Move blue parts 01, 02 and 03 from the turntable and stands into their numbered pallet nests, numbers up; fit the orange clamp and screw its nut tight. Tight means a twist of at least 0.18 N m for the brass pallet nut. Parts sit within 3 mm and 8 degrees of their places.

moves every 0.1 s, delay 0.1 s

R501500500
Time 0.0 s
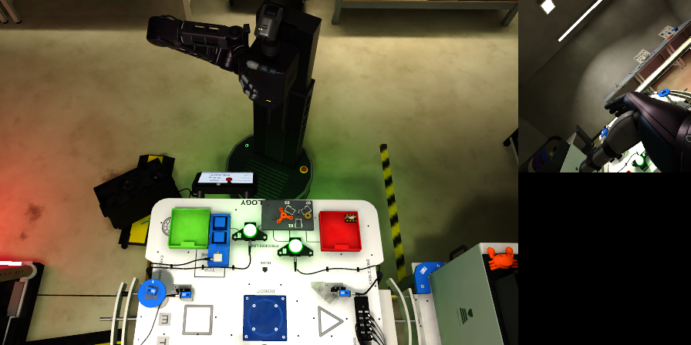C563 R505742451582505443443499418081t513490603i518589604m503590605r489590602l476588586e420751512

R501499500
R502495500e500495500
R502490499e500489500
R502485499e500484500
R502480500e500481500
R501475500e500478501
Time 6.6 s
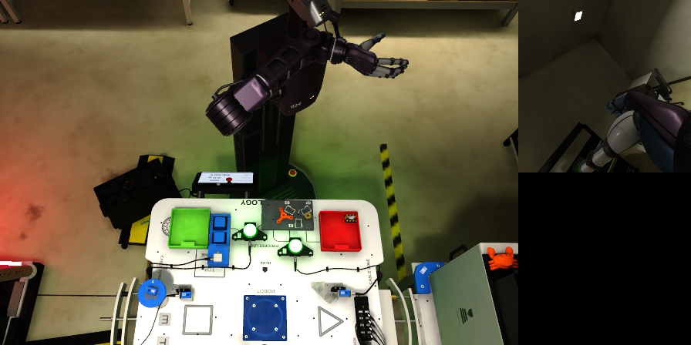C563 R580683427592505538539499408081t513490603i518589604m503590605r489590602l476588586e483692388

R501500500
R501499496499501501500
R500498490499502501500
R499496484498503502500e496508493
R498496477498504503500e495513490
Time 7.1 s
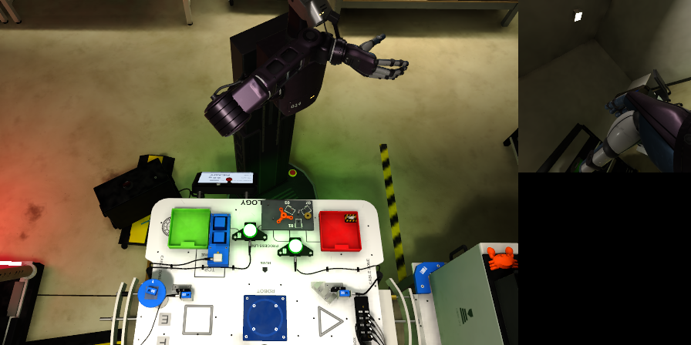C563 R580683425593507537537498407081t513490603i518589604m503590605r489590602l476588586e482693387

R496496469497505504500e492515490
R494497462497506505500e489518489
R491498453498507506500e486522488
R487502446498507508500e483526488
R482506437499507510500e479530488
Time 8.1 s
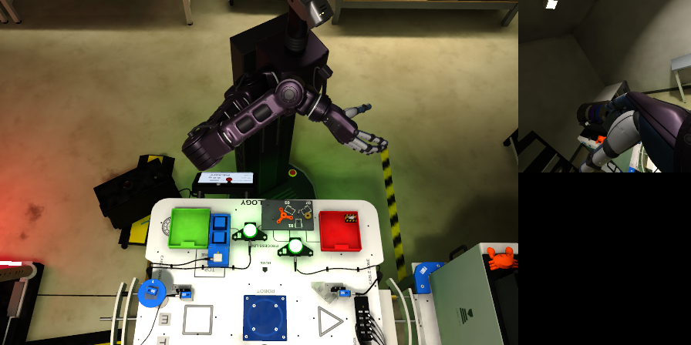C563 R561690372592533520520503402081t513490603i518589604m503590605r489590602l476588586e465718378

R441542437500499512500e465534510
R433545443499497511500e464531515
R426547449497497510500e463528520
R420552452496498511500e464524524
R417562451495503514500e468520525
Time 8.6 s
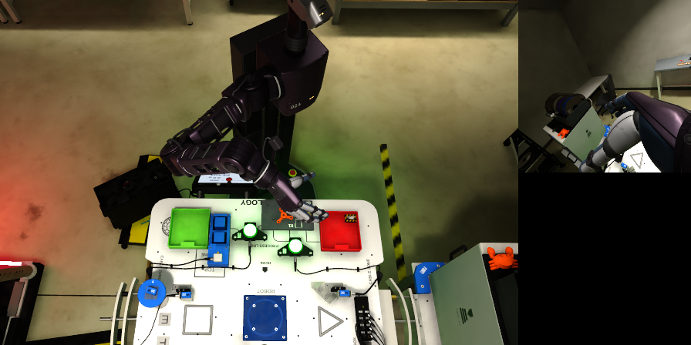C563 R532709343584549522521508402081t513490603i518589604m503590605r489590602l476588586e447735384

R423577446496510519500e476516519
R434589445498517525500e487513511
R442596449500520530500e495511504
R441596458501519533500
R436590470501516535500
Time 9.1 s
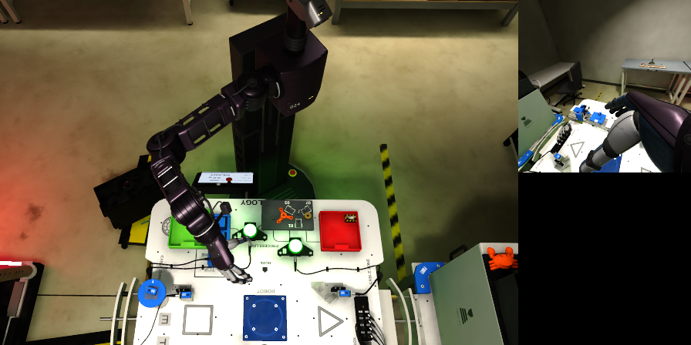C563 R492747317568573509504509400081t513490603i518589604m503590605r489590602l476588586e437743393

R431581482500513535500
R430571492500510535500
R430562499501507535500
R434552504502504533500
R438543507503501531500
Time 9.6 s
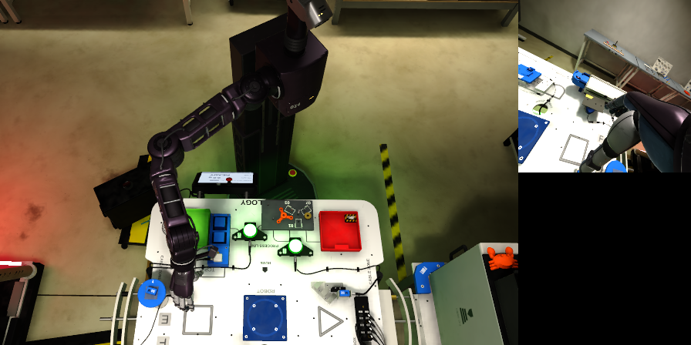C563 R452793307511599502474505404081t513490603i518589604m503590605r489590602l476588586e436747395

R444533509503500529500
R452525510503499526500
R459519511504498523500
R466514510504497519500
R473509508503497515500
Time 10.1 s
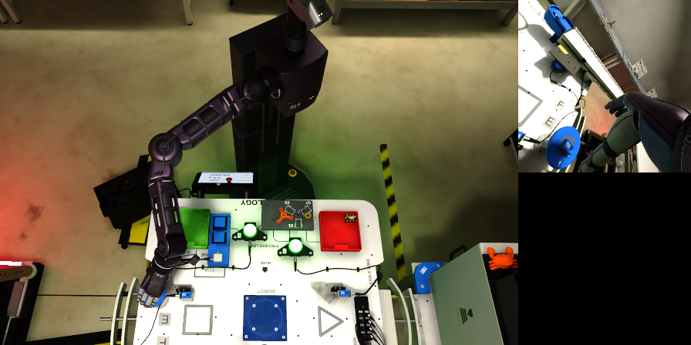C563 R422809313465593510473500404081t513490603i518589604m503590605r489590602l476588586e435749396

R480506507502498511500
R488503505501499507500
R495502503501499504500e501503500
R499500501
hold
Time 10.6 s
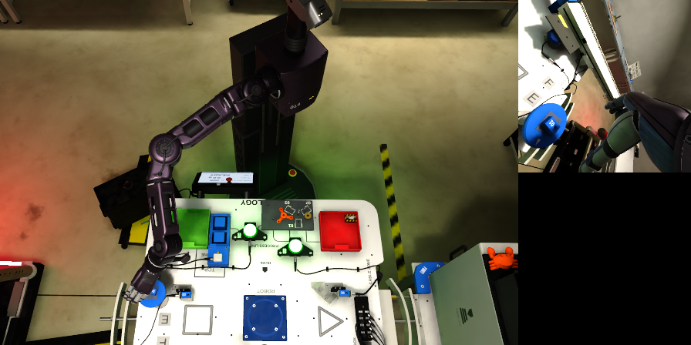C563 R411812316449585513476500403081t513490603i518589604m503590605r489590602l476588586e435750396

hold
hold
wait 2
R502499502e501501500
R503499502
hold
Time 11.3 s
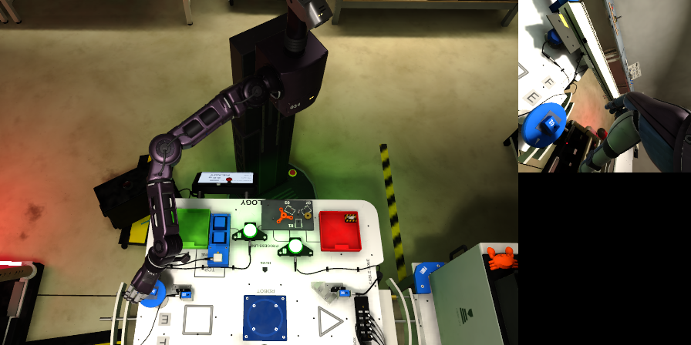C563 R411812316449585513476500403081t513490603i518589604m503590605r489590602l476588586e435750396

Re501502500
Re501503500
R501499501e501504501
hold
hold
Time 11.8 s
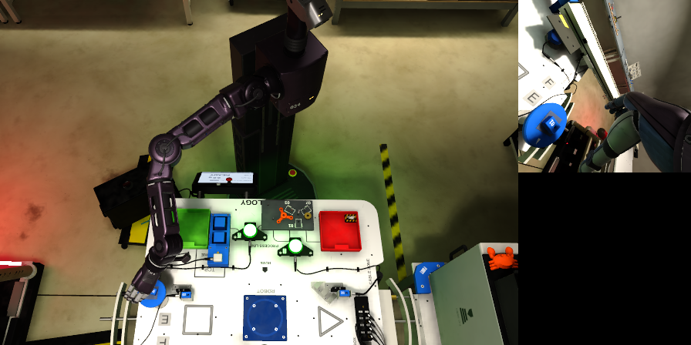C563 R412812316449585513476500403081t513490603i518589604m503590605r489590602l476588586e435751397

hold
Ri499500500m500496500r500499500
Ri498500500m500476497r500485501l500495502
Ri496500500m501455480r500459492l502472506
Ri496500500m501456466r502448467l506450491
Rm501475463r502464458l506453466
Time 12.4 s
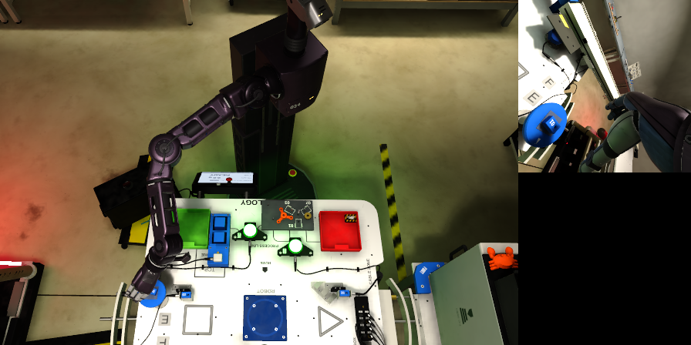C563 R412812316449585513476500403073t513490603i515589604m504562600r489570602l477578590e435751397

Rr502486468l502476462
Rm501498491l501496477
Rm500499497r500499494l501501492
R501500501t500504501i500496501r500501495l500501496
R504506501499500497500t500512501i500488501
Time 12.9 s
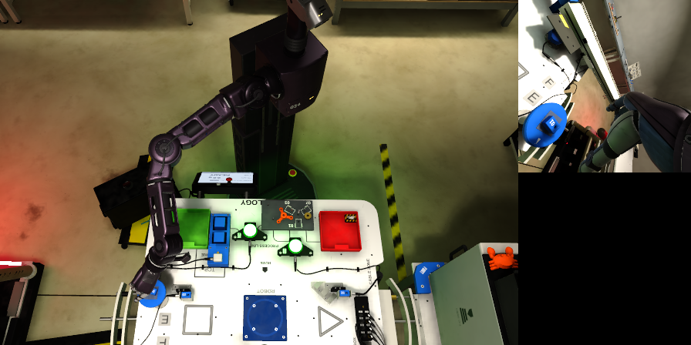C563 R412812316449585513476500403060t513489603i513588604m505537563r492533560l482532553e435751397

R507516501498501492500t500515501i500488500l500500499
R508532500497501488500t500512500i500492499
R506545500496501486500t500511500i500491500
R502543501497500489500t500512500i500488500
R498530503498500494500t500512500i500488500
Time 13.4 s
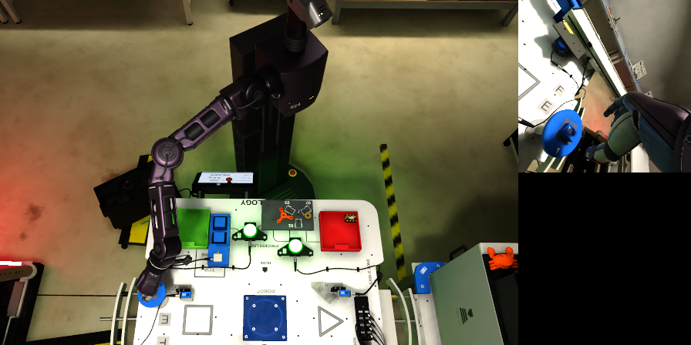C563 R414824316462592510475500403035t513507605i513572605m505536562r492534555l482533550e436755396

R498515503t500503500i500497500
Rt501515497i502485497m500500498r500500499l500500498
Rt500503500i500497500m501500500r500500501l501500500
Rt501511498i501487497m501500500r500500499l500500499
Rt499496501i498505501m500500501r500500501l500500501
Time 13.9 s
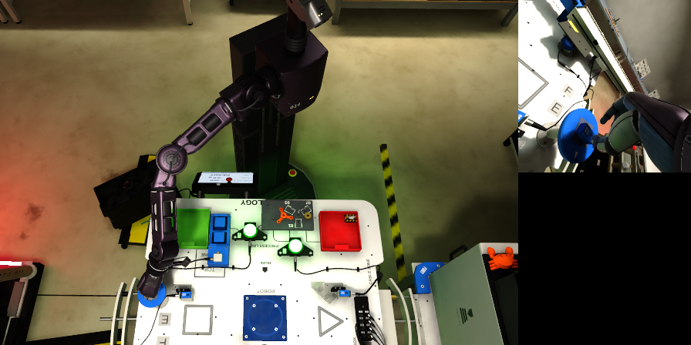C563 R414833316467594508475499403010t513523604i514555604m505536561r492534555l482533549e438759395

Ri499505501
hold
R501499501
hold
R501501501
R499503502501500499500
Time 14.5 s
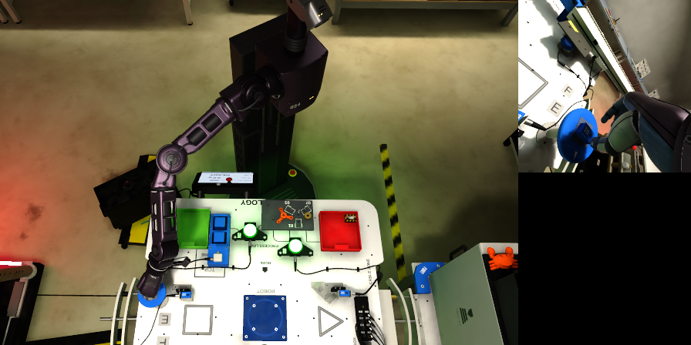C563 R413833316467594508475499403016t513519605i513559605m505536562r492534556l482533550e438759395

R497508503
R496512503
R496515503
R497513503
R498510502
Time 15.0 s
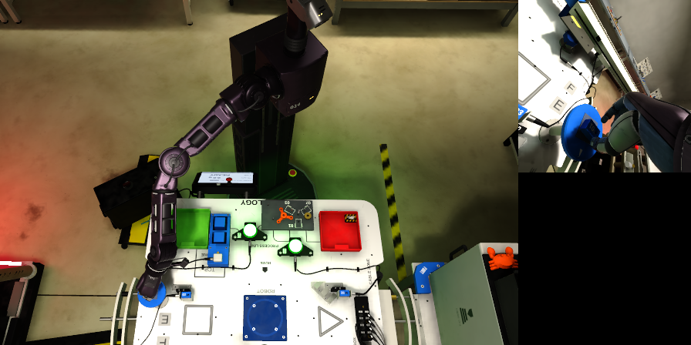C563 R412838317468594509475501403016t513519605i513559605m505536562r492534556l482533550e439763394

R499506502
R499503502
hold
hold
R502499501
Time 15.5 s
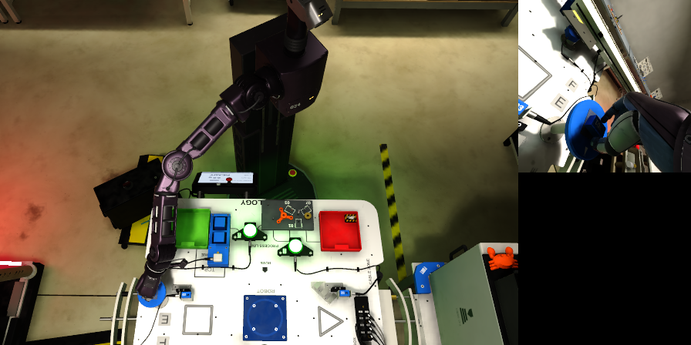C563 R410841317468594509475501403016t513519605i513559605m505536562r492534556l482533550e441765393

hold
Rt500506500i500495500
hold
Rt500506500i500494500
Rt500505500i500494500
Rt500502499i500497499
Rt501506498i501493498m500500499r500500499l500500499
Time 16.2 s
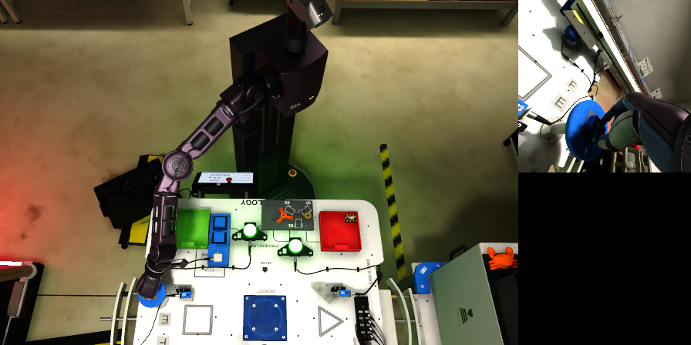C563 R410841317468594509475501403008t512525605i513554606m505536562r492534556l482533550e441765393

Rt501511496i502490496m500500497r500500497l501500498
Rt501513496i502489496
R501498502i502488496m500500497r500500497l501500498
R501491502m500500497l501500498
R501483502r500500498
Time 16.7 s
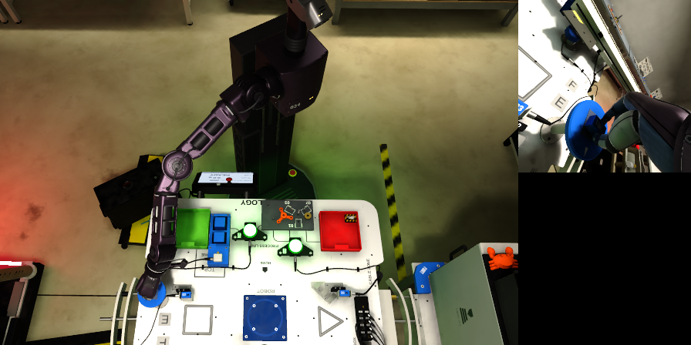C563 R410841317468594509475501403007t513526604i513553605m505536559r492534553l483533548e441765393

R502478501m500500497r500500498l500500498
R502478501
R501485501m500500498r500500498l500500498
R501493501
Rm500501498r500501498l500501498
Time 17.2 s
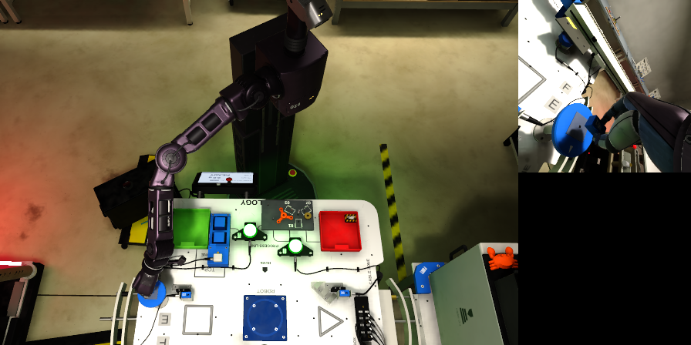C563 R410832317468594509475500403007t512526604i514553605m505537555r492534550l482533545e437759395

hold
hold
R502492503500501500500
R502484506500503500500t502512497r499501499l500501499
R502476517500510500500
R503475531499518500500
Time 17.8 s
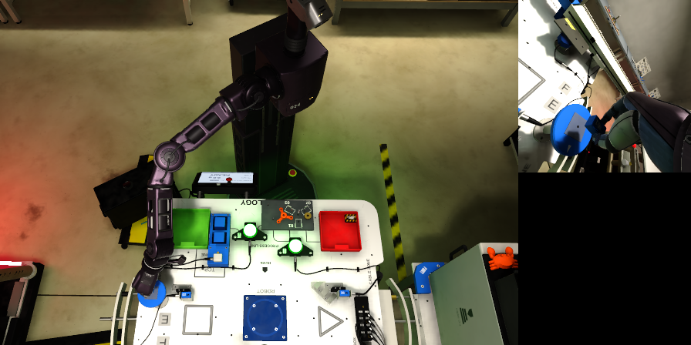C563 R411830317468594509474501403007t513526604i514553605m505538553r492535548l482534543e436756396

R504481547499527500500
R504491560499533500500
R505500566500535500500
R505505568500534500500
R505507566501528500500
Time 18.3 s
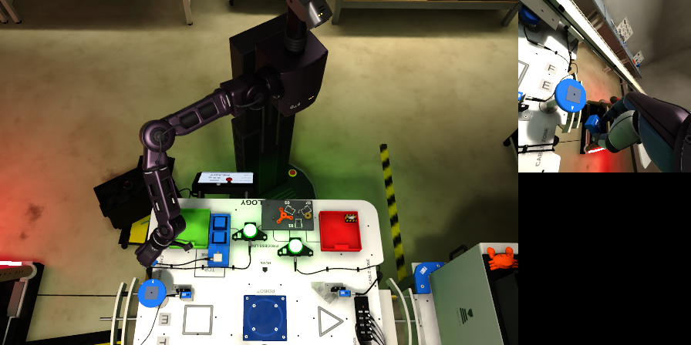C563 R413822338474595519438499421007t513526604i514553605m505538553r491535547l482535543e430740404

R504507559501522500500
R503505545501514500500
R502502529501507500500
R502501515
hold
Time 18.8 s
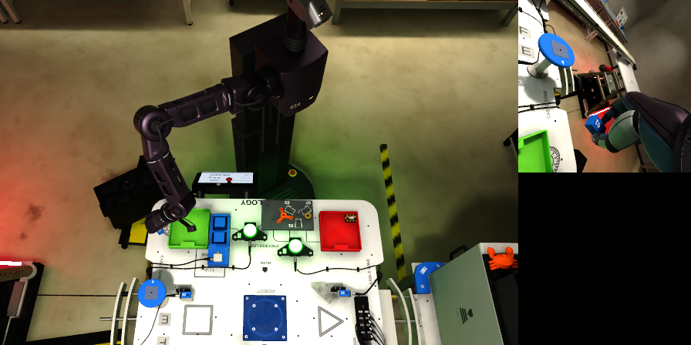C563 R416825367483595527413498451007t513526604i514553605m505538553r491535547l482535543e429731408

hold
hold
hold
hold
B503504502
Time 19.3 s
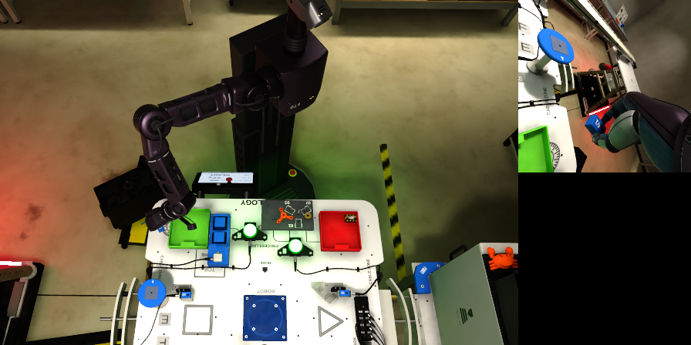C563 R416825368483595528413499451007t513526604i514553605m505538553r491535547l482535543e429731408

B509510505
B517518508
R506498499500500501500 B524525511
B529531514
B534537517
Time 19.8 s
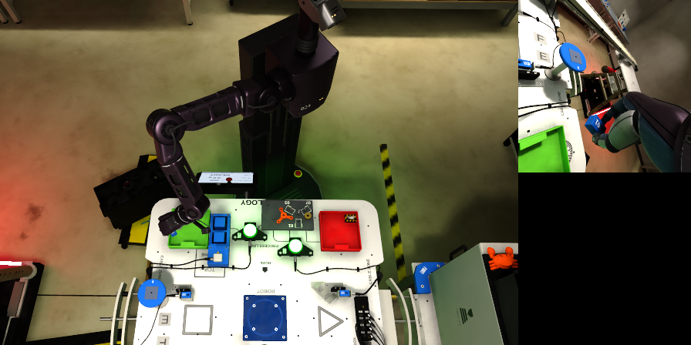C563 R427825364483595527414499449007t513526604i514553605m505538553r491535547l482535543e439731404

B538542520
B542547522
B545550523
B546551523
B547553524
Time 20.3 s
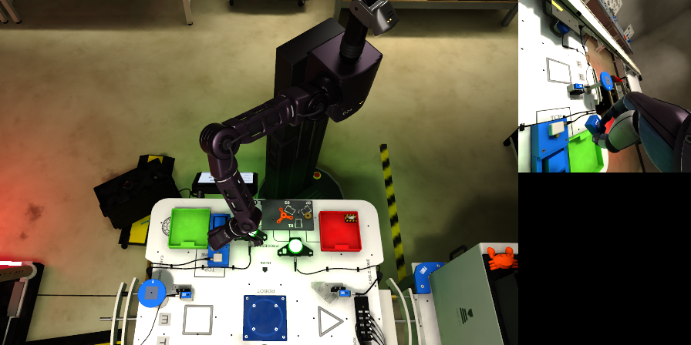C563 R466825352480595526418499443007t513526604i514553605m505538553r491535547l482535543e475731393

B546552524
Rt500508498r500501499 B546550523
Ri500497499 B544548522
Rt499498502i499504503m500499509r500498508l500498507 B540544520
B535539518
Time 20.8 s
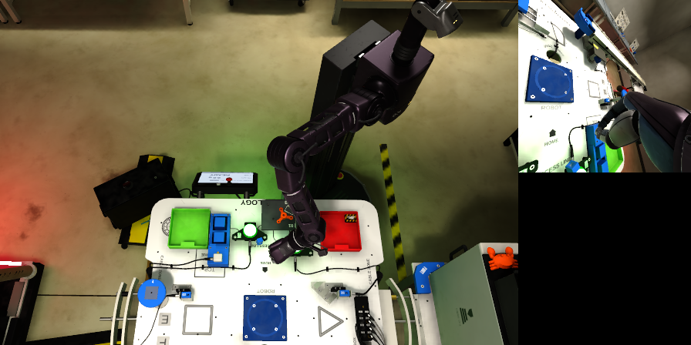C563 R514825341478594524423499436000t514534602i515544602m505538553r491536547l482535543e519731382

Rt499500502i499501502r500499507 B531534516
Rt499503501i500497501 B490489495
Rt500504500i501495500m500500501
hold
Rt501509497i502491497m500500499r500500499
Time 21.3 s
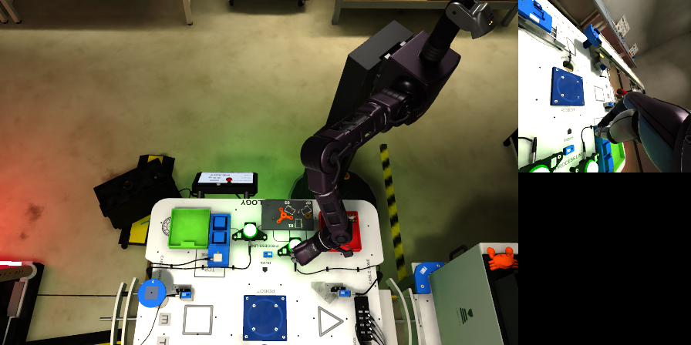C563 R527825339477594524425498434000t513535605i514545606m505536562r491534555l482533550e530730381

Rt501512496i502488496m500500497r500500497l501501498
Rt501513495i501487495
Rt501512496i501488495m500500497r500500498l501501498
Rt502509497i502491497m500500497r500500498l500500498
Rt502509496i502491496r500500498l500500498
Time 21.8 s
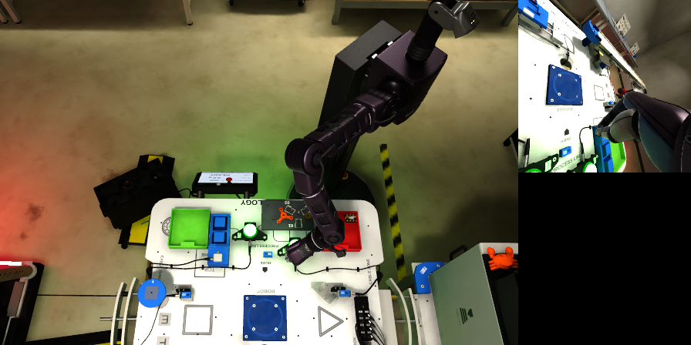C563 R527824339477594524424498434000t511536604i514543606m505536559r491534553l482534548e528731381

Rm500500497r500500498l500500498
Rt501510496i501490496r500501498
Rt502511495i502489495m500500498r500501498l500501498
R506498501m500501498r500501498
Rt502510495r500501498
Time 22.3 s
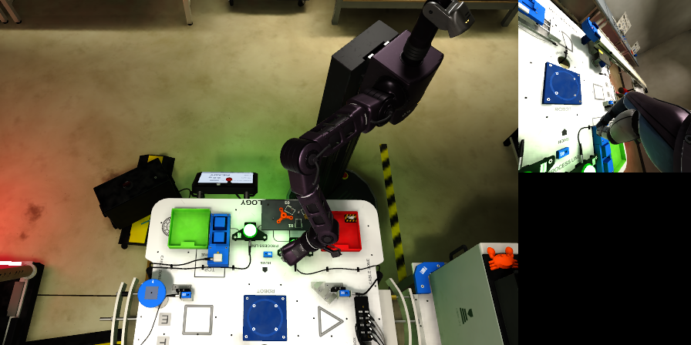C563 R524825339478594524424499435000t512537604i517543605m505537555r492535549l482534544e528731381

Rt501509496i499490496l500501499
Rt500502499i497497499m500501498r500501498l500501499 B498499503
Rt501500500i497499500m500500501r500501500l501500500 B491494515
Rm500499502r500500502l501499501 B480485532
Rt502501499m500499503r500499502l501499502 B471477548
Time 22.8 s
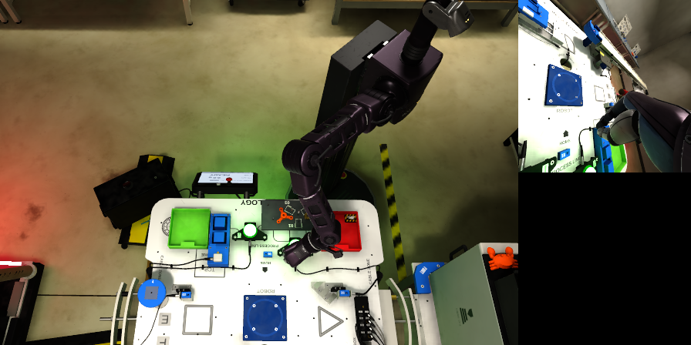C563 R526825338477594523426498433000t510537603i516544606m505538554r492536548l482535543e528731380

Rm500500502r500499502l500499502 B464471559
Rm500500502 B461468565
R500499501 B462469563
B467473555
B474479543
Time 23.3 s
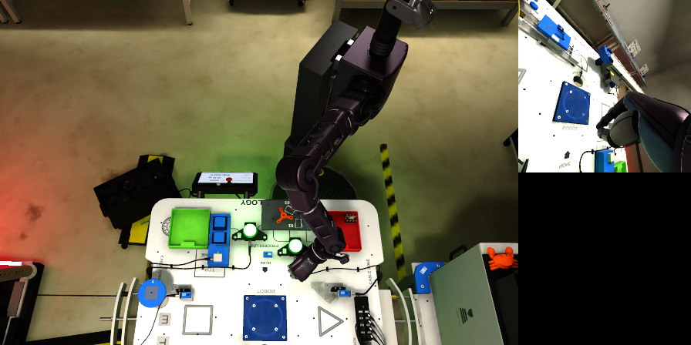C563 R530825326473595518442499418000t510536603i516543606m505537557r492535550l482534545e526731368

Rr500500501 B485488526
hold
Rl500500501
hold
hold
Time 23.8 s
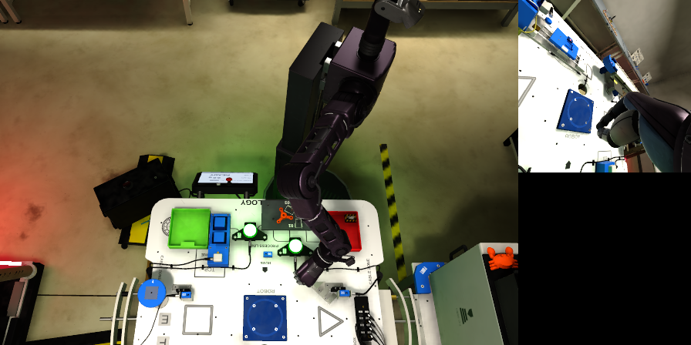C563 R534825323471595516448499415000t510536603i516543606m505537557r492535551l482534546e525731363

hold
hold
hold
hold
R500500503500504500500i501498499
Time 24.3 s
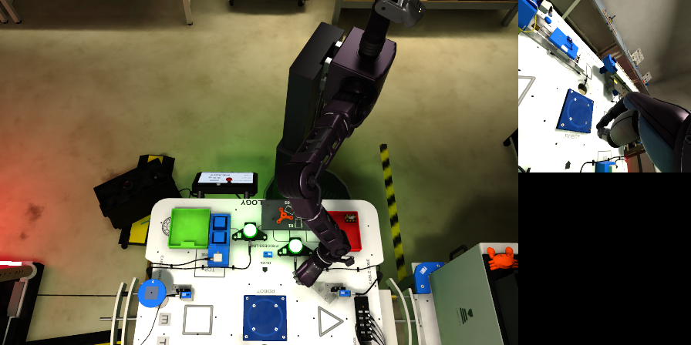C563 R534825323472595516448499415000t510536603i516543606m505537557r492535551l482534546e525731363

R497501505499509499500t502497500i500502500m500500501
R493503508498518498500t501488501i499511501m500500504r500500502l501499502
R490504511498527497500t501481501i498518501m500500505l501499503
R488505515497533497500t501484501i498516500l500499503
R486506517497536498500t501491500i498509499r500500502
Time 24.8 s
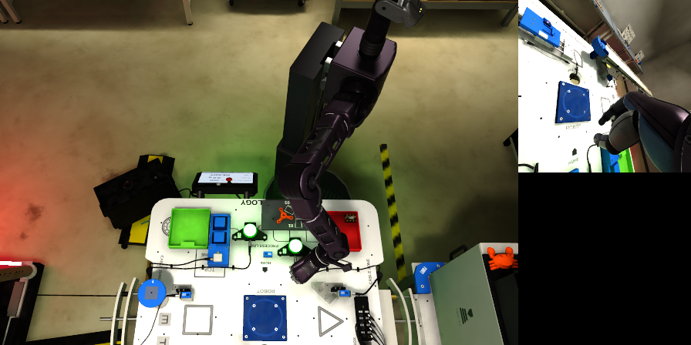C563 R531827326480596521425499434012t511522604i515556606m505537561r492535553l482533549e526732363

R485507518496538498500t501497500i499502499l500500501
R486508517496538498500i499500500
R486509517495538499500t500501501r500499501
R486510518496538500500i499499500
R486510518495538500500
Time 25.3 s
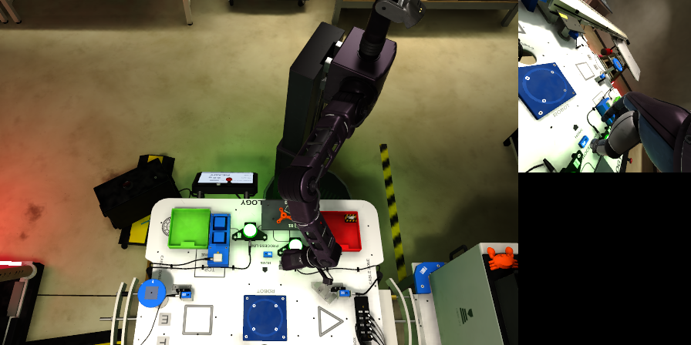C563 R525831334496598521401499487019t512517604i513561606m505537562r492535555l482533550e526735362

R486511518495537500500
R486512518496537501500
R487514518496538502500
R487515518496538503500
R487517519496538503500
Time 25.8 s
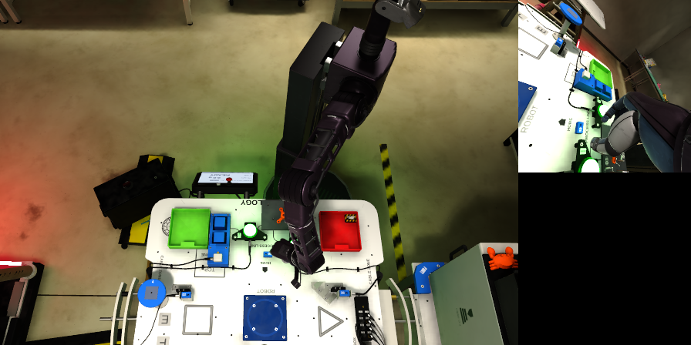C563 R518837343506599512414499552018t512518605i512561606m505537562r492534555l482533550e526738362

R487519518496537503500t500501500
R488522518497537503500
R488527518498538504500
R488532517498537504500
R490540515499532504500
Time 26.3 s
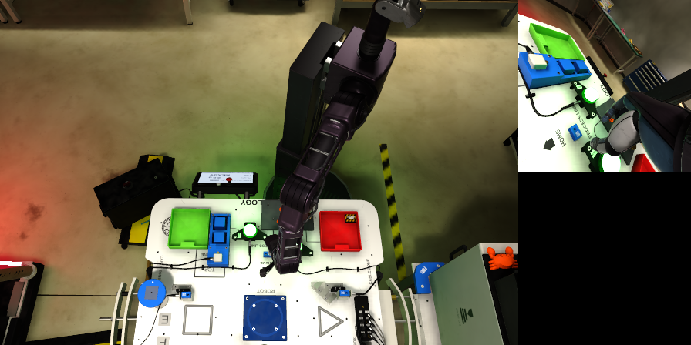C563 R511848352504600502465500594017t512519605i512561606m505537562r492534555l482533550e527746361

R493543512499524503500
R497534508499514502500
R500520504499506501500
R501509502
hold
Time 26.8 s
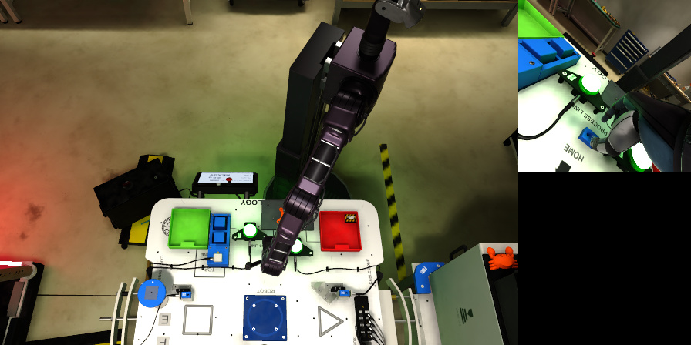C563 R508866357500600500502500600017t512519605i512561606m505537562r492534555l482533550e530766362

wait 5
R502499500
hold
hold
hold
R500503500
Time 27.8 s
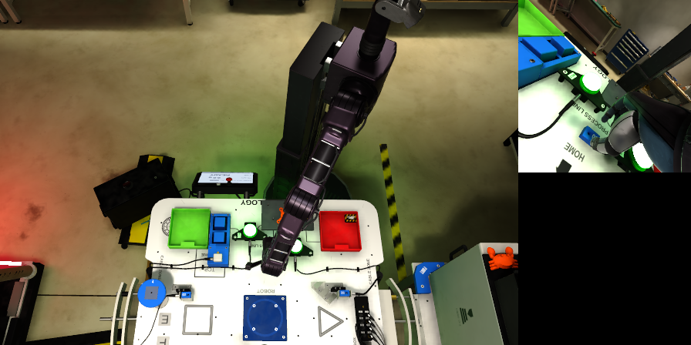C563 R508866356500600500501500600017t512519605i512561606m505537562r492534555l482533550e531767363

R499506500
R499511500
R500515501
R501515501500500500500
R501513501
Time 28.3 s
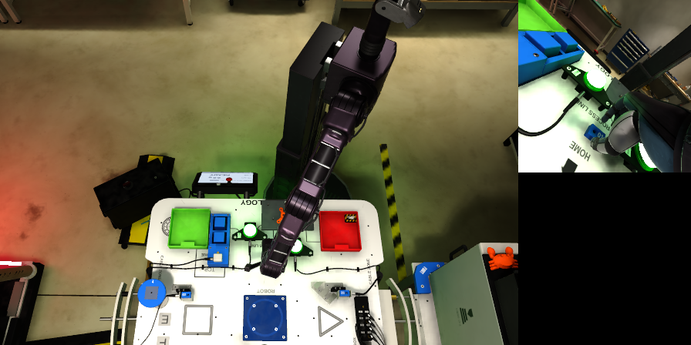C563 R507871356500600500501500600017t512519605i512561606m505537562r492534555l482533550e532773365

R501508501
R501505501
hold
hold
hold
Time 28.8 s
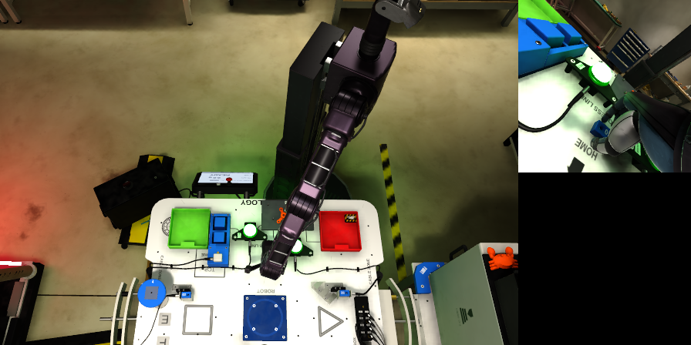C563 R507875356500600500502500600017t512519605i512561606m505537562r492534555l482533550e533780368

Rt500505500i500494500
hold
Rt500505500i500494500
Rt500504500i500494500
Rt500504500i501493500
Rt501503499i501495499
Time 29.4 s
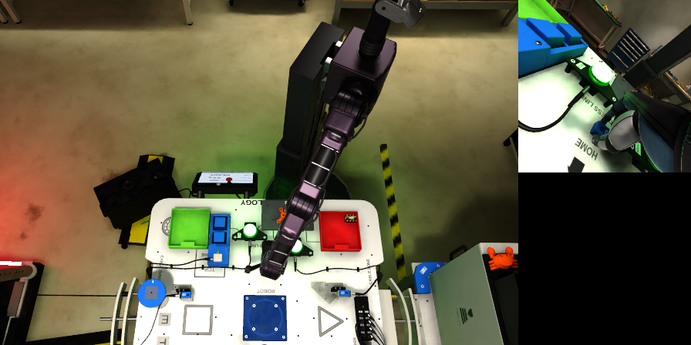C563 R507875356500600500502500600009t512524605i512554606m505537562r492534555l482533550e533780367

Rt501508498i502492497m500500499r500500499l500500499
Rt501513496i502488495m500500497r500500497l501500498
hold
R501498502t501514496i501488496m500500497r500500498l501500498
R501495502m500500497r500500498l500500498
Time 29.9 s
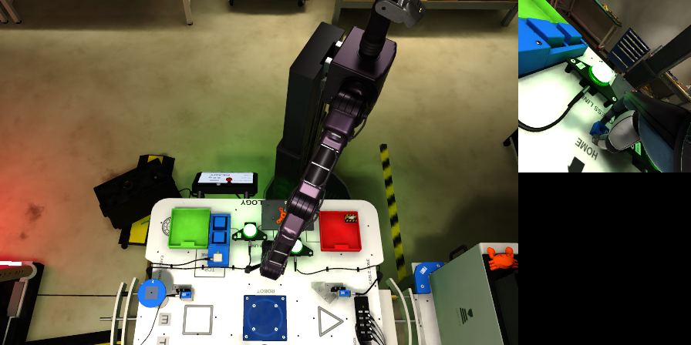C563 R507875356500600500502500600007t513525605i513552605m505537560r492534553l483533548e533780367

R501491501t501513496r500500498l500500498
R502486501
R502483501m500500498r500500498l500501498
R501482501
R501485501
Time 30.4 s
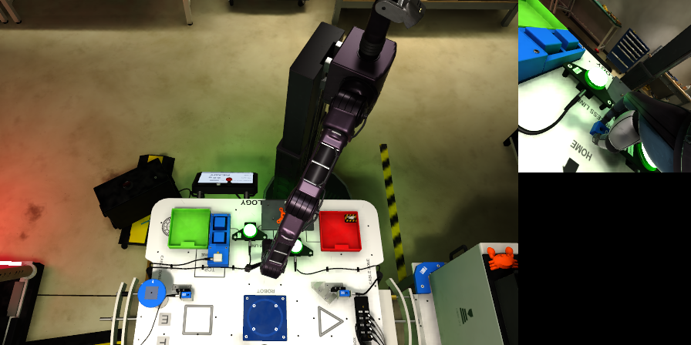C563 R507871356500600500502500600007t513525604i513553605m506537557r492534551l482533546e531773364

R501489501m500500498r500501498l500501498
hold
hold
hold
R502493502500501500500m500501499r499501499l500501500
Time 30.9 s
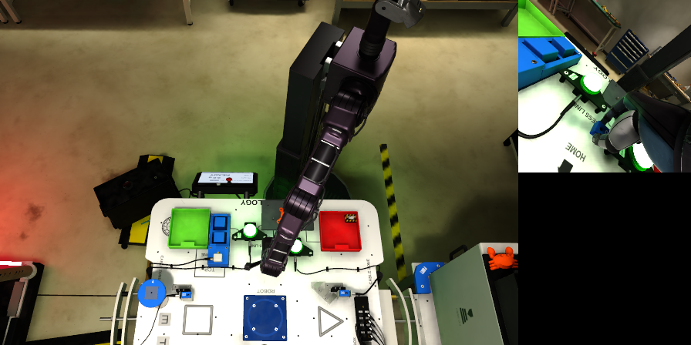C563 R507866356500600500502500600007t513525604i513553605m506537554r492535548l482534543e530767363

R504486504500504500500
R510478510500514500500
R517474518500524500500
R523475525500533499500
R528480529500538499500
